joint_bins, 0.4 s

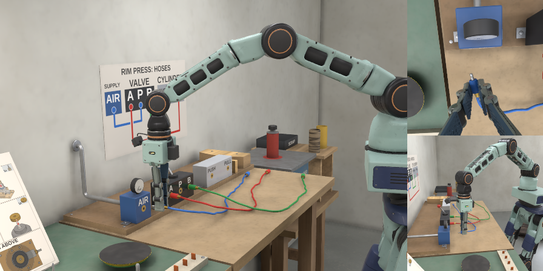R joints -20 59 -1 62 1 58 21, 640 213 88, 1 0 -100, -5 -100 0, 14. Torso joints 431. Base. Camera 155 1370 511, 29 -94 -19, -96 -29 -2

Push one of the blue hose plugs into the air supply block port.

132 146 121 102 135 135 153 0 128 128 128 128
